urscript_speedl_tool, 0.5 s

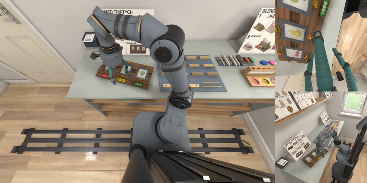R -124 469 355, 0 100 0, 68 0 -73, 95. Base. Camera 564, 0 89 47, 100 0 0

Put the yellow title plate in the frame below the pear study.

speedl(in_tool([-0.028, 0.018, -0.149, 0.00, 0.00, 0.00]), a=5)
rq_move(0)
set_base([0.000, 0.000, 0.000])
